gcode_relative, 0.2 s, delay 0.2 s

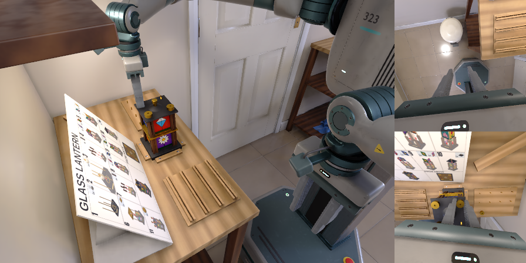R 601 -407 190, 1 0 -100, -13 -99 0, 23. L 407 141 178, 0 0 -100, 6 -100 0, 46. Base. Camera 719 265 630, -33 -67 -66, -90 45 -1

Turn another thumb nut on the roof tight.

T1 G91 G1 X0.0 Y-0.3 Z-0.2 A-0.2 B-0.2 C-24.1 S14.1
